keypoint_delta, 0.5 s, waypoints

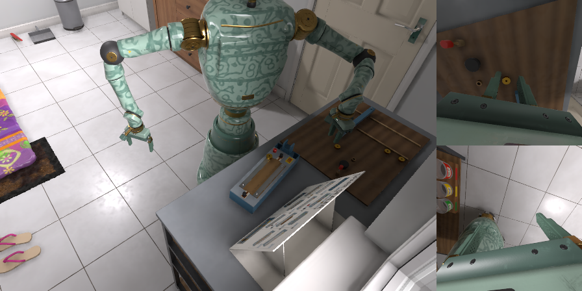R -354 1116 1016, 0 100 0, -94 0 34, 110. L 528 903 901, 0 100 0, -27 0 96, 35. Base. Camera 1798, 2 73 68, 100 -3 0

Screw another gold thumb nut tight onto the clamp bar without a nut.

R500500500 L545535516491499496509500503 B500500500
